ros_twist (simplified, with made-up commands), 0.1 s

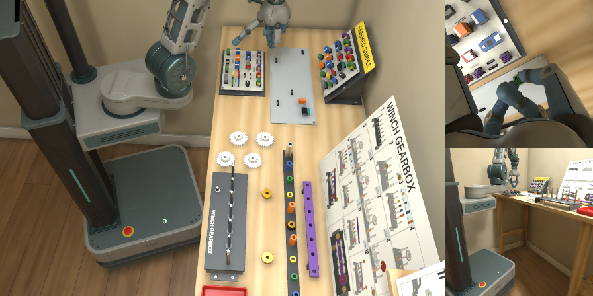R 584 78 876, 0 0 -100, 100 -9 0, 84, tips 0 -126 136, 14 0 156, 0 -23 110, -14 0 156. Base. Camera 114 -912 1725, 17 57 -81, 96 -29 -1

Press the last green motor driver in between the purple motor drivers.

twist: {linear: {x: -0.016, y: -0.008, z: 0.004}, angular: {x: 0.00, y: 0.01, z: -0.74}}
gripper: {position: 0.084}
thumb: {thumb_x: 0.000, thumb_y: 0.000, thumb_z: 0.000}
index: {index_x: 0.000, index_y: 0.000, index_z: 0.000}
middle: {middle_x: 0.000, middle_y: 0.000, middle_z: 0.000}
ring: {ring_x: 0.000, ring_y: 0.000, ring_z: 0.000}
cmd_vel: {linear: {x: 0.000, y: 0.000}, angular: {z: 0.00}}
